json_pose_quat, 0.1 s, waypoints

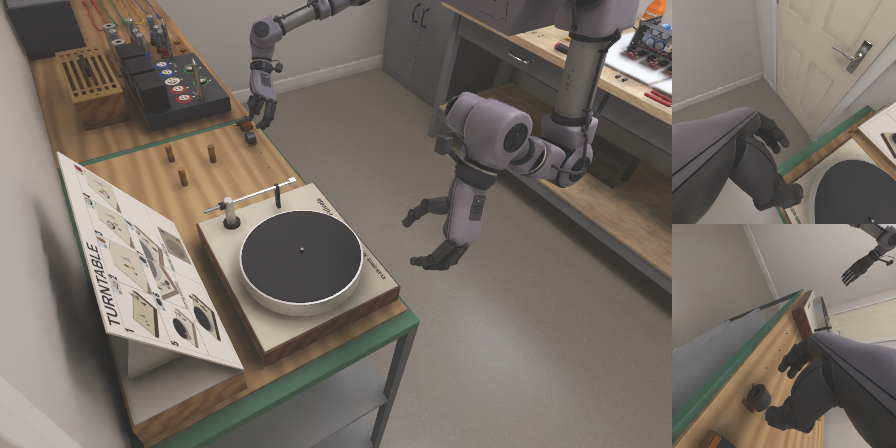R 375 -443 943, 51 3 -86, -5 100 1, 51, tips 15 14 124, 23 80 126, 5 80 125, -11 40 66, -27 38 59. L 389 305 1141, 39 -49 -78, -23 -87 43, 52, tips 15 -13 124, 24 -81 125, 5 -81 125, -14 -81 122, -35 -80 110. Base. Camera 774 658 1697, -37 -58 -72, -86 51 4
{"right": {"position": [0.375, -0.443, 0.943], "rotation": [0.267, -0.021, 0.963, 0.010], "gripper": 0.051, "thumb": [0.015, 0.014, 0.124], "index": [0.023, 0.080, 0.126], "middle": [0.005, 0.080, 0.125], "ring": [-0.011, 0.040, 0.066], "little": [-0.027, 0.038, 0.059]}, "left": {"position": [0.389, 0.305, 1.141], "rotation": [0.242, 0.941, -0.066, 0.226], "gripper": 0.052, "thumb": [0.015, -0.013, 0.124], "index": [0.024, -0.081, 0.125], "middle": [0.005, -0.081, 0.125], "ring": [-0.014, -0.081, 0.122], "little": [-0.035, -0.080, 0.110]}, "base": [0.000, 0.000, 0.000]}

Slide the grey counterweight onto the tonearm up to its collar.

{"right": {"position": [0.379, -0.443, 0.934], "rotation": [0.264, -0.023, 0.964, 0.012], "thumb": [0.015, 0.013, 0.124], "ring": [-0.011, 0.040, 0.067]}, "left": {"position": [0.388, 0.305, 1.140], "middle": [0.005, -0.080, 0.125], "little": [-0.035, -0.081, 0.109]}, "base": [0.000, -0.001, 0.001]}
